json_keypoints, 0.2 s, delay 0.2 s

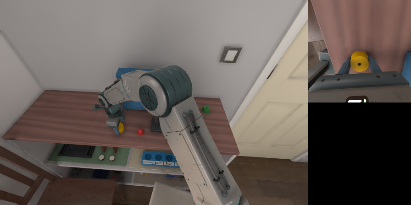R 360 482 854, 1 0 -100, 98 20 0, 52. Base. Head 17 46. Camera 1 174 1493, 67 21 -72, 30 -96 0
{"arm": {"points": [359.5, 481.8, 974.5, 324.9, 474.4, 854.3, 395.2, 488.9, 854.7]}, "base": [0.0, 0.0, 0.000], "head": [0.300, 0.799]}

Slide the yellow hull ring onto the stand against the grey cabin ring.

{"arm": {"points": [358.8, 481.1, 984.5, 325.7, 474.0, 864.3, 393.1, 487.9, 864.6]}}
